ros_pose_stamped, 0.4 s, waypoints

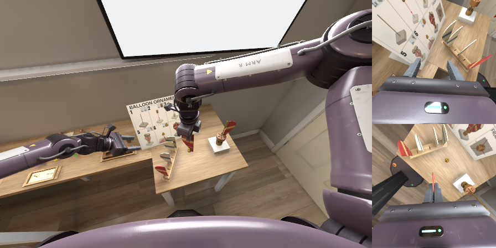R 437 -31 286, 0 -2 -100, 90 -44 1, 2. L 491 247 177, 41 -59 -69, -82 -57 0, 68. Base. Camera 133 -2 738, 65 -3 -76, -5 -100 0
right_pose: {position: {x: 0.4369, y: -0.0313, z: 0.2858}, orientation: {x: 0.850, y: 0.527, z: -0.007, w: 0.008}}
right_gripper: {position: 0.0018}
left_pose: {position: {x: 0.4905, y: 0.2471, z: 0.1773}, orientation: {x: 0.815, y: -0.424, z: 0.349, w: 0.183}}
left_gripper: {position: 0.0682}
base: {forward: 0.0000, left: 0.0000, turn_left: 0.000}

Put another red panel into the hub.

right_pose: {position: {x: 0.5226, y: -0.1341, z: 0.2903}, orientation: {x: 0.900, y: 0.437, z: -0.007, w: 0.000}}
right_gripper: {position: 0.0000}
left_pose: {position: {x: 0.4905, y: 0.2477, z: 0.1770}, orientation: {x: 0.815, y: -0.424, z: 0.349, w: 0.184}}
base: {forward: 0.0000, left: 0.0002, turn_left: 0.000}
